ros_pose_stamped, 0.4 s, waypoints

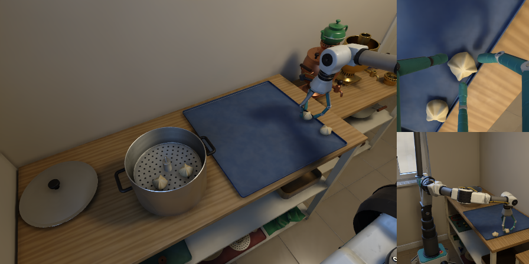R 544 -571 34, 6 0 -100, -7 -100 -1, 55, tips 0 -34 199, 29 17 199, -29 17 199. Base. Camera 72 262 799, 61 -33 -72, -51 -86 -4
pose: {position: {x: 0.5444, y: -0.5713, z: 0.0338}, orientation: {x: -0.999, y: 0.034, z: -0.031, w: 0.002}}
gripper: {position: 0.0548}
thumb: {thumb_x: 0.0000, thumb_y: -0.0343, thumb_z: 0.1990}
index: {index_x: 0.0290, index_y: 0.0168, index_z: 0.1993}
middle: {middle_x: -0.0291, middle_y: 0.0169, middle_z: 0.1995}
base: {forward: 0.0000, left: 0.0000, turn_left: 0.000}

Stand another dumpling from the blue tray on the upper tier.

pose: {position: {x: 0.5444, y: -0.5718, z: 0.0200}, orientation: {x: -0.999, y: 0.033, z: -0.028, w: 0.002}}
thumb: {thumb_x: 0.0000, thumb_y: -0.0344, thumb_z: 0.1990}
index: {index_x: 0.0289, index_y: 0.0167, index_z: 0.1993}
base: {forward: 0.0000, left: 0.0009, turn_left: 0.000}
